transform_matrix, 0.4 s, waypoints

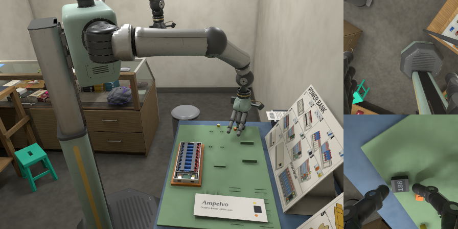R 633 -197 32, 0 0 -100, -81 -59 0, 33, tips 0 -26 145, 23 99 132, 0 24 147, -23 102 130. L 415 299 302, 0 0 -100, 0 -100 0, 126, tips 0 76 145, 23 -74 147, 0 -74 147, -23 -74 147. Base. Camera 0 -1123 735, 26 83 -50, 94 -34 -7
right matrix: 0.593 -0.805 0.003 0.633 -0.805 -0.593 -0.001 -0.197 0.003 -0.002 -1.000 0.032; gripper: 0.033; thumb: 0.000 -0.026 0.145; index: 0.023 0.099 0.132; middle: 0.000 0.024 0.147; ring: -0.023 0.102 0.130
left matrix: 1.000 0.000 -0.002 0.415 0.000 -1.000 -0.001 0.299 -0.002 0.001 -1.000 0.302; gripper: 0.126; thumb: 0.000 0.076 0.145; index: 0.023 -0.074 0.147; middle: 0.000 -0.074 0.147; ring: -0.023 -0.074 0.147
base: 0.000 0.000 0.000

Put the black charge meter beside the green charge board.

right matrix: 0.595 -0.804 0.005 0.632 -0.804 -0.595 -0.002 -0.196 0.005 -0.003 -1.000 0.025; thumb: 0.000 -0.027 0.145; index: 0.023 0.102 0.129; middle: 0.000 0.025 0.146; ring: -0.023 0.103 0.129
left matrix: 1.000 0.000 -0.001 0.415 0.000 -1.000 -0.001 0.300 -0.001 0.001 -1.000 0.302
